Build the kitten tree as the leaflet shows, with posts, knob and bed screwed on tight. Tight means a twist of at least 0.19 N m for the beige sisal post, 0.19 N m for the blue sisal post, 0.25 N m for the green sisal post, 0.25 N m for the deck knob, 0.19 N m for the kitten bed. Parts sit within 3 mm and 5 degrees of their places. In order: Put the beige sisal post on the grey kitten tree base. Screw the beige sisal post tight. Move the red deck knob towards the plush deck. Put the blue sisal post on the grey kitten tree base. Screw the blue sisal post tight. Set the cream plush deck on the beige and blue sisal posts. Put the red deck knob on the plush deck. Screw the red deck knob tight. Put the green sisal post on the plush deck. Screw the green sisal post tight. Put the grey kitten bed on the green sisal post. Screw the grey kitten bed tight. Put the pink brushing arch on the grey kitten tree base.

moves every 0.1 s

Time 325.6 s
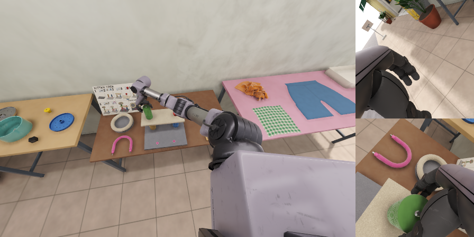C556 R438676393535594501409535478070t515504625i524590625m505589626r489540566l473538559e504619349 L412679144483597482598515486054t516488624i524419626m505419625r489460566l473463559e523650145 E416556

R501500496500441500500
R502500497500441500500
R503500497500440500500
R504500498500442499500
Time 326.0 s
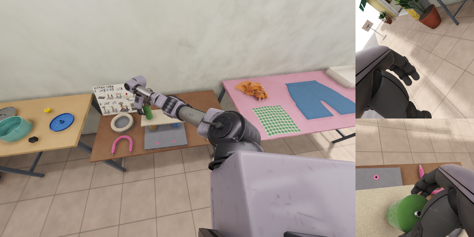C556 R439676393521594528459534415070t515504625i524590625m505589626r489540566l473538559e491613345 L412679144483597482598515486054t516488624i524419626m505419625r489460566l473463559e523650145 E416556

R504500499500442499500
R504499500500442499500
R504500500501447499500
R503500500501460499500
